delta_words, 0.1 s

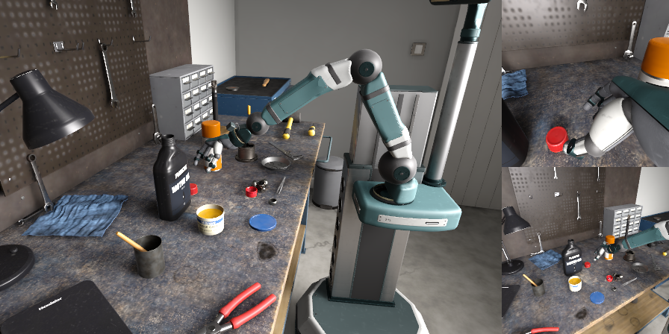R -164 459 1017, -50 74 -44, -66 0 76, 40, tips 15 9 125, 15 84 125, 6 44 74. Camera 1400, 0 42 91, 100 0 0

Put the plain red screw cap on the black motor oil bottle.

R down 1 tipaway 0 close 1t500501500i500500500m500500500
